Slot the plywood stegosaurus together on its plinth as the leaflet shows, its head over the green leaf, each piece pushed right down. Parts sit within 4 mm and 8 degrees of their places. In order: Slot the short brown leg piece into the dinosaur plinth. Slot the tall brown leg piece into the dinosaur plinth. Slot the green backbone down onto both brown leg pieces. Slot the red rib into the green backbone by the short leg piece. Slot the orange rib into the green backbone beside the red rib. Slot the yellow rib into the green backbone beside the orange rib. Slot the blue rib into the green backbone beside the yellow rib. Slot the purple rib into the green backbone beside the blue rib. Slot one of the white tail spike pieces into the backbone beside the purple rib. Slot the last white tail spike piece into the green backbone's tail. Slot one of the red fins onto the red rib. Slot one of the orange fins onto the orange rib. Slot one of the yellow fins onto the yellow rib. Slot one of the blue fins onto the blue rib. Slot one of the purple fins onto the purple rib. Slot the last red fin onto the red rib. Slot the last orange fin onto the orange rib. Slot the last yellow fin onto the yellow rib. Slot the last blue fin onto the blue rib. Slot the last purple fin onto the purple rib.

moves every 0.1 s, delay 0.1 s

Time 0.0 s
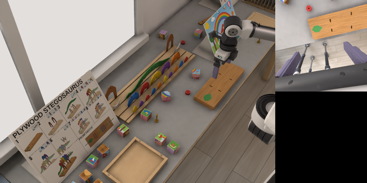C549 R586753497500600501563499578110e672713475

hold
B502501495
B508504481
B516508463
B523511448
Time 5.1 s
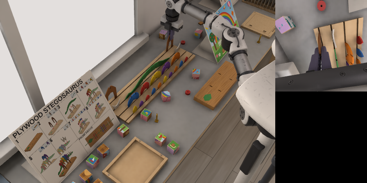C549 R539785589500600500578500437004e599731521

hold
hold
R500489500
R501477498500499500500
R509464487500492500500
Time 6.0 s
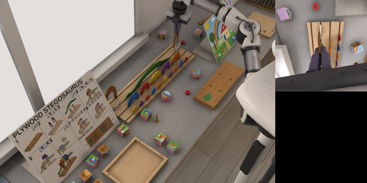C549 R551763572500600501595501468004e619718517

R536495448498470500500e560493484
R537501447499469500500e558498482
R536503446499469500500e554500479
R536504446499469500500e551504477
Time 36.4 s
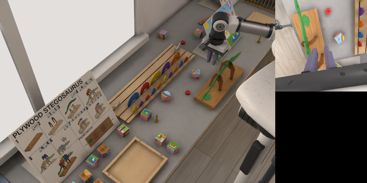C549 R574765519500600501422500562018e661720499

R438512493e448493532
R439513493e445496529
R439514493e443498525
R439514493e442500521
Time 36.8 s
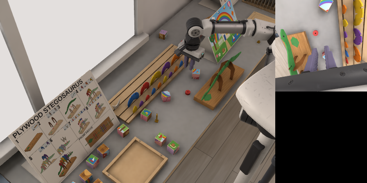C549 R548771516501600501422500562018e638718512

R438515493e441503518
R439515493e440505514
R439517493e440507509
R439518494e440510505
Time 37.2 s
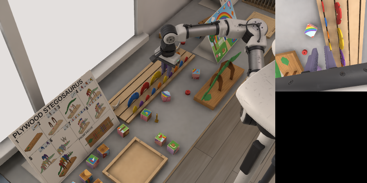C549 R521777513500600501422500562018e612719518

R446519495e447512502
R461521496e463513501
R477519498e478510500
R490510500
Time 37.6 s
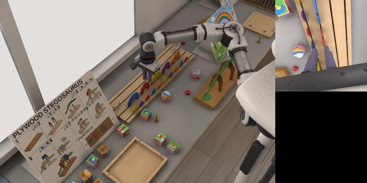C549 R504785511500600501422500562018e594724519

hold
hold
hold
R500507500
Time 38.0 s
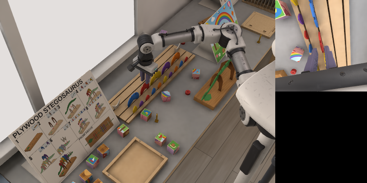C549 R503786511500600501422499562018e593724519

R500514500
R500514500
R500510501
hold
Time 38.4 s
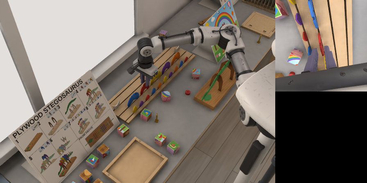C549 R503791511500600501422499562018e593727519

hold
R499500500500500500482
hold
hold
hold
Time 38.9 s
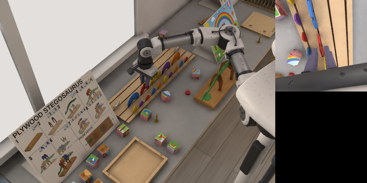C549 R503791511500600501422499562005e593727519

hold
hold
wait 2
R500489500
R503478500500502500500
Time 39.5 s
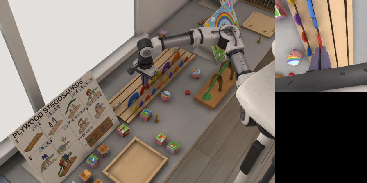C549 R503791511500600501422500562003e593727519

R517466500500509500500e517478497
R533460500500517500500e533472496
R546463499500524500500e545480497
R552471498499528499500e551493498
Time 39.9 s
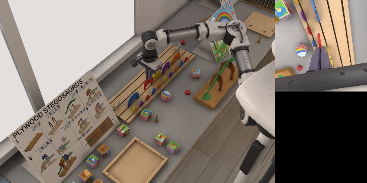C549 R512776511499600501434499575003e606718518

R556477498499530499500
R558480499499530499500
R559482498499531500500e558492485
R559483498499531500500e557503485
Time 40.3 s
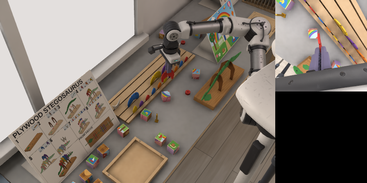C549 R536766510500600501472499596003e630714514

R559483499499531499500
R559484499499532499500
R559485498500532499500
R559487498500531499500e554493460
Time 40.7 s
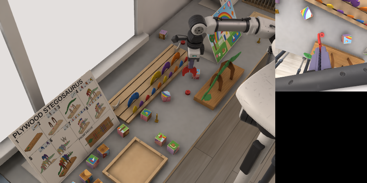C549 R564758509499600501523499597003e654714502

R558494499499531500500e551497456
R554503499499529500500e546502457
R539515499499521500500
R521523499500512499500
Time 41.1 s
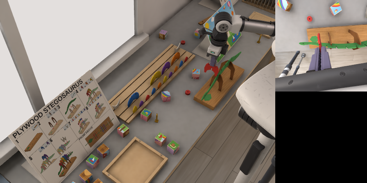C549 R584758509499600500557500582003e673715486

R508518500500505499500
hold
R501500500
hold
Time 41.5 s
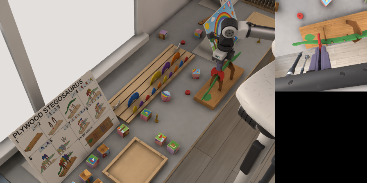C549 R588764509500600500563500578003e674716484

hold
R499502500
R499505500501500500500
R500506500
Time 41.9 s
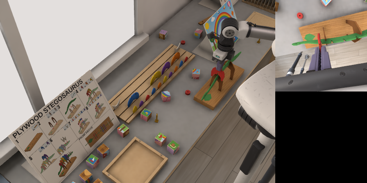C549 R588764509500600500563500578003e674717485

R500505500
R500505500
R500506500
R500506500
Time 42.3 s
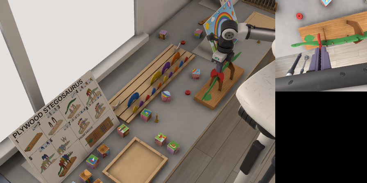C549 R588767509500600501563499578003e675718485

R500506500
R500506500
R500506500
R500506500
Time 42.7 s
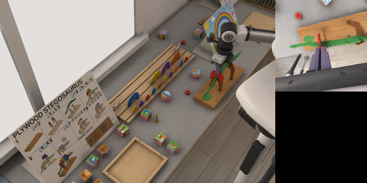C549 R588770509500600501563499578003e675719485

R500506500
R500505500
R500505500e500498499
R500504500
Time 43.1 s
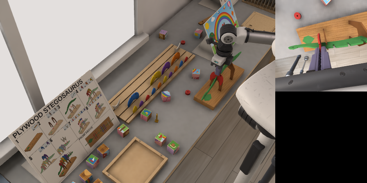C549 R588772509500600501563499578003e675720485

R500502500
hold
hold
R500500499500500500515
hold
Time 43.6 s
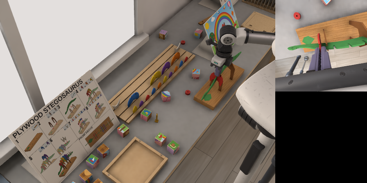C549 R588773509500600501563499578003e675720485

R500500500
hold
R500498500
R500489500
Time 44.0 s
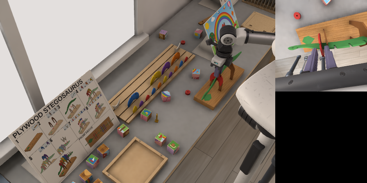C549 R588773509500600501563499578018e675719485

R498480503500502500500
R488484517500513500500
R476494531500525500500e474490524
R470504539499532500500e469499532
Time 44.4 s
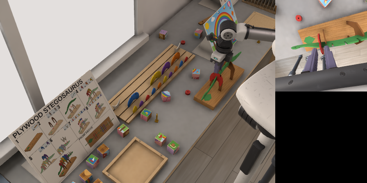C549 R584767513500600501572499569018e669715490

R470509539499533500500
R470512539500532500500
R470513539501532500500e468509528
R470514539501533500500e467515528
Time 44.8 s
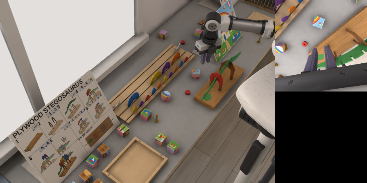C549 R571770530500600500596500528018e655717503

R470516539500533500500e466510524
R469517539501532500500e464506521
R469517540501532501500e464505518
R470518540501532501500e463507517
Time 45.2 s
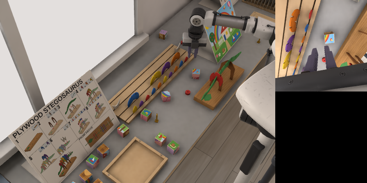C549 R558777546500600500598500481018e640720512

R471519538501532500500e462510516
R475518532501527500500e467509512
R482516524501520501500
R490509513501511501500
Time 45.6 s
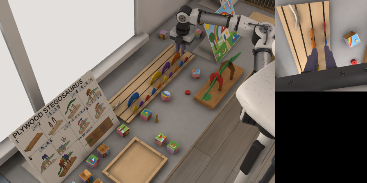C549 R547784561500600500582500442018e626724518

R497504505
R500501501
hold
R500501500
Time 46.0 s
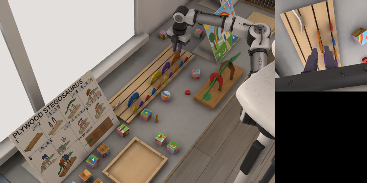C549 R546786563499600501578501437018e625725518

R500507501
R499513501
R499513501
R499509500
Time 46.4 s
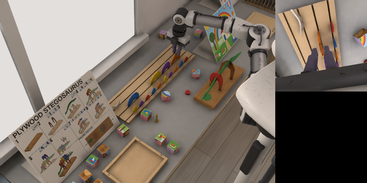C549 R545791564499600501578501437018e624727519

R500504500
hold
hold
R500500500500500499482
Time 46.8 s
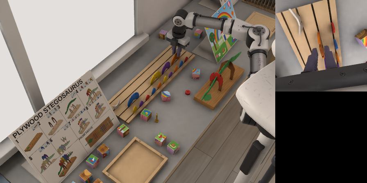C549 R545791564499600501578501437018e625728519

hold
hold
R500500500
hold
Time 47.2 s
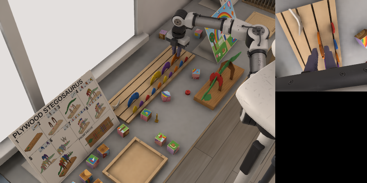C549 R545791564500600501578500437004e624727519

hold
hold
hold
R500490500
R502478498500498500500e501487497
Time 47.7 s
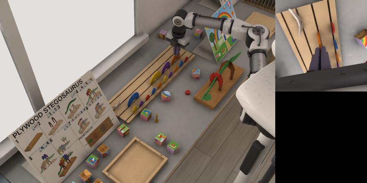C549 R545790564500600501578500437003e624727519

R511465489500490500500e514480492
R522460479500480500500e527477487
R529462472500474500500
R531469469499471500500
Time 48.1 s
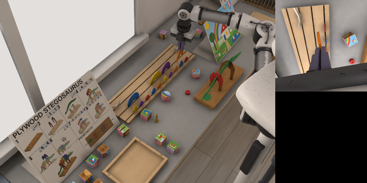C549 R553774556500600502591501459003e634718514

R531474468499470500500
R532476468499470499500e535492481
R532476468499470499500e533493480
R531477467499470500500e533497480
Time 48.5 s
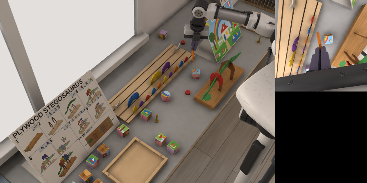C549 R566764543500600501600500501003e649715506

R532478468499470500500e532501480
R532479468499469499500e531503480
R532480468499469499500e529506480
R531483468499470500500e529509479
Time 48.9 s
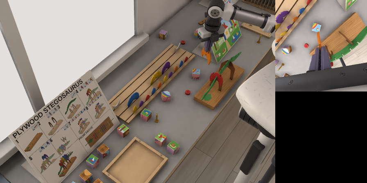C549 R580754529500600501589500545003e662716497

R531495468500471500500e529507475
R529508470500472500500e529506472
R522520478499479500500e523513480
R513525487499488500500e515518490
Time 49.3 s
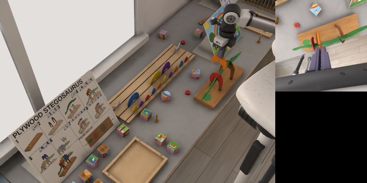C549 R592756517500600501566499575003e674720486

R505517494499494500500
R501506498
hold
hold
hold
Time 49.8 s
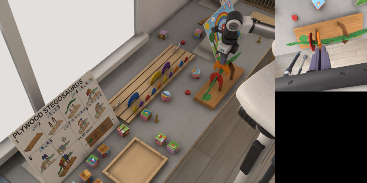C549 R593761515500600500562500578003e676723486

R500502500501501499500
R500505500
R500506500501501500500
R500506500
R501506500
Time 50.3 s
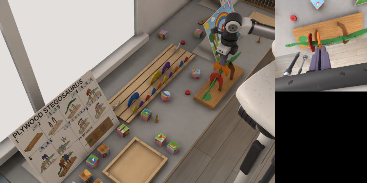C549 R593763515500600502563499577003e676724486

R500506500
R500505500
R500505500
R500506500
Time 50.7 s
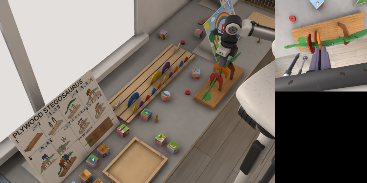C549 R593765516500600502563499577003e677725486

R500506500
R500506500
R500506500
R500506500
